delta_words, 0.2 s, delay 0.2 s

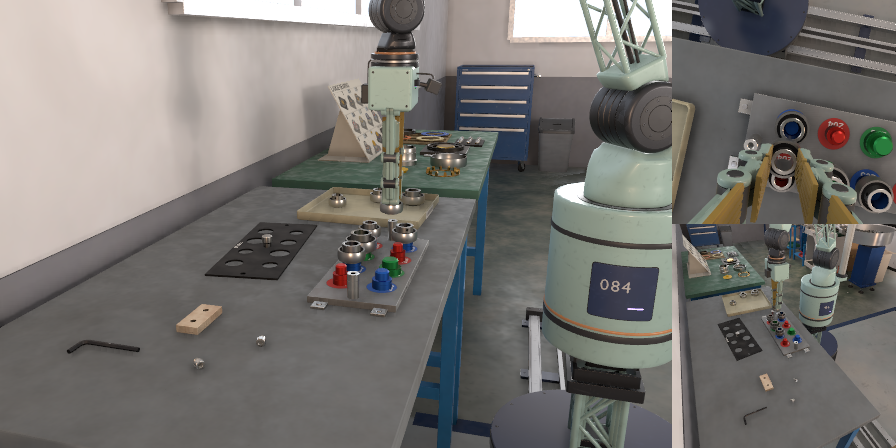R 108 286 1193, 0 100 3, -23 2 -97, 28. Base. Camera 1218, 0 29 96, 100 1 0

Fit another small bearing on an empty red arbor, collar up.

R right 5 down 22 near 74 tipnear 2 close 28 B500500500
